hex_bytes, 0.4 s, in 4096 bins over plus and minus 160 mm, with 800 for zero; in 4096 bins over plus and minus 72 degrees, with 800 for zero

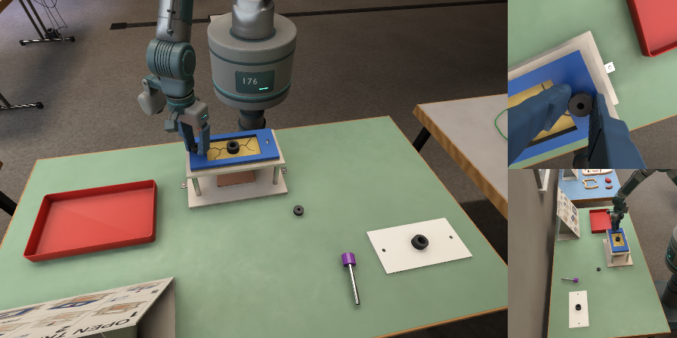R -165 536 526, 0 100 0, -87 0 48, 28. Base. Camera 695, 1 77 64, 100 -1 0

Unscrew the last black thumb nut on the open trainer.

7807F07F98077F9C1F93C800800800
